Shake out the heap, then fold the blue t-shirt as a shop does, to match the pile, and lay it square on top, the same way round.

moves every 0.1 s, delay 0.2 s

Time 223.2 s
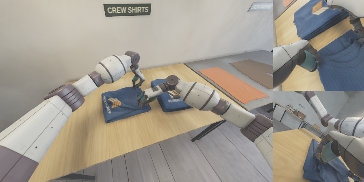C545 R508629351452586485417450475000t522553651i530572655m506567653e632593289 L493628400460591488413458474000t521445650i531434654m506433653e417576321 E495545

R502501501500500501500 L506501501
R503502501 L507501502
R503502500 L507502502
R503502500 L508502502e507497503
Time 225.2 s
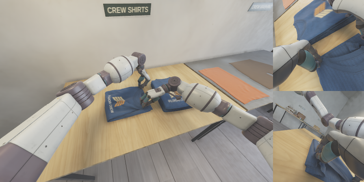C545 R512632351452586485417450475000t523552651i530571655m506568653e633593287 L505632403462592488412460474000t521445650i531434654m506434653e427576323 E495545

R500500500501500497500t499487502i499504500m500508501 L499500500501500496500t501513503i500493501m500492502
R499500500502500497500t499491502i500503500m500503501e502493503 L500500500501500496500t500507502i500496501m500497501
R500500500501500496500t500494501i500504500m500505500 L500500500501499496500t500506500i500495500m500495500
R500499499501500496500t500499500i500501500m500501500 L500500500501500497500t500501500i500499500m500499500
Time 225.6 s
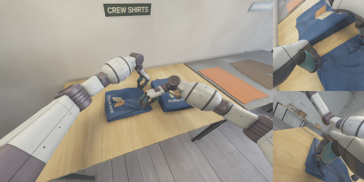C545 R512632351456589487415455474013t521540653i530574654m506574654e633591288 L505632403468594490410466473010t521457653i530427655m506427654e424578322 E495545

R500500499501500497500t500497500i500505500m500505500 L499501500501500497500t500504500i500496500m500496500
R500500500501500497500t500500499i500501500m500501500 L499501500501500496500t500501500i500499500m500499500
R500500500501500496500t500496500i500504500m500504500 L499500499501500496500t500505500i500495500m500496500
R500500500502500496500t500495500i500505500m500505500 L500500499501500496500t500507500i500494500m500494500
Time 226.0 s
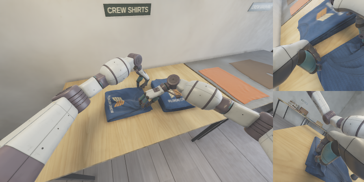C545 R513632351461591488413459473019t521538653i530577654m506578654e633589290 L505632404472596491408471472015t521460653i530424655m506424654e422580321 E495545

R502500500502500496500 L501500500501500496500t500506500i500494500
R505501501501500495500 L502501501501500497500
R507501502501500494500 L502501501501500497500
R508501502502500493500 L503501501501500496500m500499500
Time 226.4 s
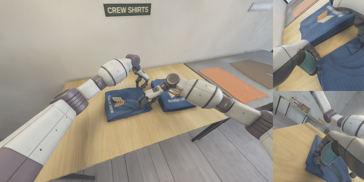C545 R514633352468594490410467472028t521534653i530582654m506582654e634587291 L506632404478597493407477472027t521466653i530418655m506418654e420582319 E495545

R508500502502500493500 L503500501501500496500
R508501501502500492500 L503500501502500496500
R509501502503500491500 L504500502502500495500
R510500503504500490500 L505500502502500494500
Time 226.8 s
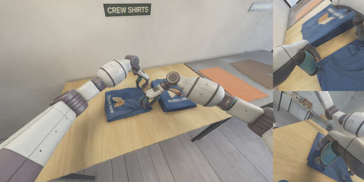C545 R518633352477597493407476472028t521534653i530582654m506582654e635583292 L507632404483598495406482472028t521466653i530418655m506418654e419584318 E495545

R510500502503500489500 L506500502502500493500
R511500502503500488500e501486508 L507501502502500493500
R511500502504500487500e500485509 L508501503502500492500
R512496503504501488500t500498500i500501500m500501500 L509497504502500492500t500502500i500498500m500498500
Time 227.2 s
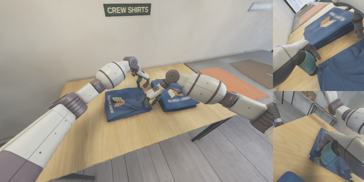C545 R524633354496600499404496471028t521534653i530582654m506583654e636578294 L510632405494600498404494471028t521466653i530418655m506418654e418588316 E495545

R514481503502504495500t500497500i500503500m500503500 L511483505502501495500t500503500i500497500m500497500
R515466503499509503500t500499500i500501500m500501500 L512469504501503498500t500502500i500499500m500499500
R512463501499513504500t501497500i500503500m500503500 L509465503500503500500t500503500i500497500m500498500e505480511
R508470498499515502500t501498500i500501500m500501500 L503471501500502501500t501501500i500499500
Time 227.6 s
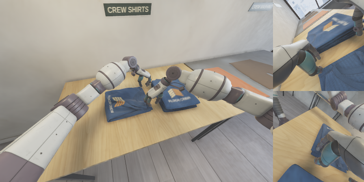C545 R530623355501600501402501480032t521532653i530584654m506584654e639572293 L515623407501600500403501474033t521468653i530416655m506415654e420587317 E495545

R504473498499516501500t500497500i500503500m500503500 L499475500500502500500t501503500i500497500m500497500
R502475498499516501500t500499500i500501500m500501500 L498476500t500501500i500499500m500499500
R502477498500515500500t500498500i500502500m500503500e512484490 L498479500t500503500i500497500m500498500
R503480498500515500500m500501500 L499481500500501500500i500499500
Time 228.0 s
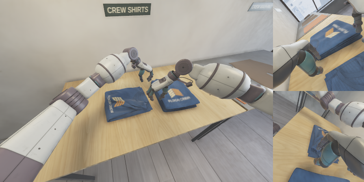C545 R532612354500600500400500504037t521529653i530587654m506587654e646566288 L515612407501600500403501476037t521470653i530413655m506413654e420581320 E495545

R503482498500514500500t500497500i500502500m500502500 L499483500t500503500i500498500m500498500
R503486498500513501500t500498500 L498487500500501500500t500501500
R502488499500511501500t500498500i500502500m500502500 L497489500t500502500i500498500m500498500
R501491499500510500500 L497491500499501500500
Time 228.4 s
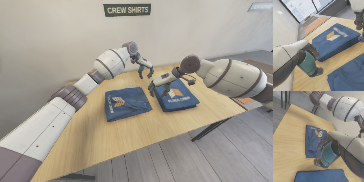C545 R533605354500600500403500523041t521527653i530588654m506589655e650561284 L515606407501600500403501477041t521473653i530411655m506411654e419578321 E495545

R501493499500510500500t500499500 L497493500
R501495498500509500500t500499500i500501500m500501500 L498495499500501500500t500501500i500499500m500499500
R501497498500507500500t500499500i500501500 L498497499t500501500m500499500
R500498499500506500500t500498500i500501500m500501500 L497498500i500499500m500499500
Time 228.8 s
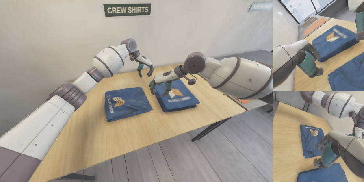C545 R534602353500600500407500538043t521526653i530590655m506590655e651559282 L514603407501600500402501478044t521474653i530410655m506410654e419576321 E495545

R500499500500506500500t500499500i500501500 L497499500t500501500
R501500500500506500500 L497500499
L499500499500501500500
L500500500
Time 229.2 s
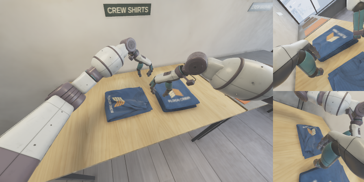C545 R534601353500600500411500546046t521525653i530591655m506591655e652559281 L512602407501600500402501479045t521475653i530409655m506409654e418576321 E495545

hold
hold
R500500499500505500500
R500499499501511500500
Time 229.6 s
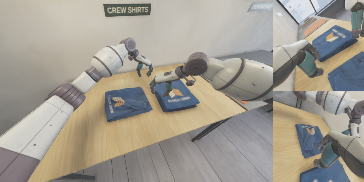C545 R534601353500600500412500547046t521525653i530591655m506591655e652559281 L512602407501600500402501480046t521475653i530409655m506409654e418576321 E495545

R500499498501513500500 L500500499500500499500
R500500498501512501500 L499500499
R499500499501512501500
R500500499501512500500 L499500500500500499500
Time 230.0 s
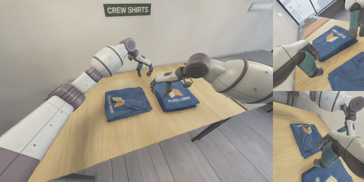C545 R534601353499600501423498563046t521525653i530591655m506591655e653559279 L512602407502600500402502480046t521475653i530409655m506409654e417576321 E495545

R500500498501512500500e500498500
R499500499501512500500 L499501500501500499500
R499500499501512500500
R499500498501513500500 L499500499500500499500
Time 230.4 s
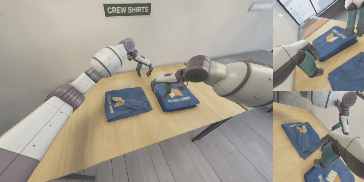C545 R534601352499600503434497575046t521525653i530591655m506591655e654558279 L512602407503600500402503480046t521475653i530409655m506409654e417577320 E495545

R499500498501513500500 L499501499
R499501499501512500500 L499501499500500499500
R498501498501512500500 L499501499
R498500498501512500500 L498501499500501499500
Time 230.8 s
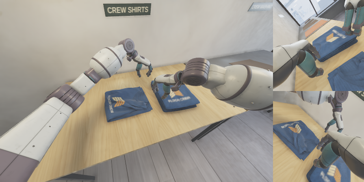C545 R533601352499600504450496586046t521525653i530591655m506591655e653560280 L512603406504600501402504480046t521475653i530409655m506409654e416578320 E495545

R498500499501512500500
R498500499500512500500 L499501499500500499500
R498500499500512500500 L499501499501500499500
R498500499501512499500e493504511 L498501499501500499500
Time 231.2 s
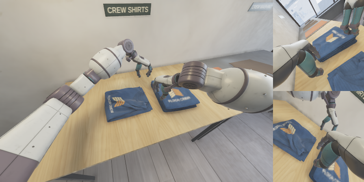C545 R532601351499600505469495595046t521525653i530591655m506591655e650563283 L511603406506600501402506480046t521475653i530409655m506409654e415579319 E495545

R498500498501512499500 L498501499500500499500
R498500498501512500500 L498501499500500499500
R498501498501513500500 L498502499500500499500
R497500498500513500500 L499502499500500499500
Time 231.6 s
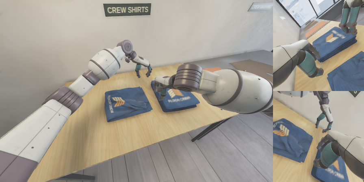C545 R532601350500600507485493599046t521525653i530591655m506591655e646566287 L510603405507600501402507480046t521475653i530409655m506409654e414580318 E495545

R497500499500512500500 L499502499500500499500
R497500499501512499500 L498501499
R497501498501512499500 L498501498500501499500
R497500498500512500500 L499501498
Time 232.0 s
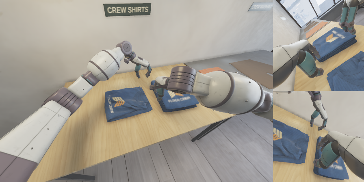C545 R531601350500600508504492600046t521525653i530591655m506591655e641570293 L510604405508600502402508480046t521475653i530409655m506409654e413581318 E495545

R497500499500512500500 L498502499500500499500
R497501499501512499500 L498502499
R496501499501512498500e480507517 L498502498501500498500
R495502499501512498500e479504519 L497501498501500497500
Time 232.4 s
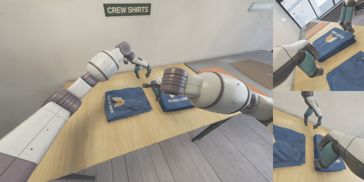C545 R530601349501600509523491597046t521525653i530591655m506591655e634574298 L509605404510600501402510481046t521475653i530409655m506409654e412582317 E495545

R494502500502511498500e482496519 L497502498500500497500e493503496
R493503501501509498500e486478522 L498504497500500498500
R492503502501509498500e489457527 L498502497501500498500
R493504502501510498500e487449528 L498504496500500498500
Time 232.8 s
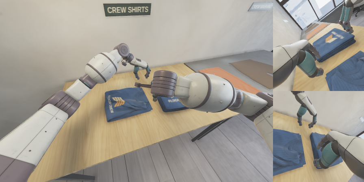C545 R527602349505599511538488592046t521525653i530591655m506591655e627571307 L508605403513599503403514481046t521475653i530409655m506409654e409584315 E495545

R492503502501510499500e483449526 L497504497500500498500
R490505502501511499500e477451527 L496505496501500498500
R490507503501512499500e472454526 L496506495501500497500
R489507504501512498500e468458525 L497507495500500497500
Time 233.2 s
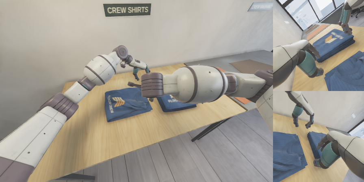C545 R524604350509599513552485584046t521525653i530591655m506591655e619549319 L507607402516599503403517481046t521475653i530409655m506409654e407587313 E495545

R489508504501512498500e466464522 L497507496500500497500
R489509504501512498500e466473519 L496509495500500497500
R489510504501512498500e466478517 L496508495501500497500
R489512503501512498500e464481516 L496510496501500498500
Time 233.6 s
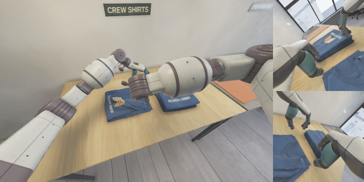C545 R520608352513598514566481572046t521525653i530591655m506591655e605534328 L506611400521598504404521481046t521475653i530409655m506409654e404591310 E495545

R489512503501512499500e465486513 L496511496500500498500
R490513502501511499500e469492511 L496513497500500498500
R491516502501510498500e469497510 L496514498501500498500
R491526501501509498500e467499510 L496524497
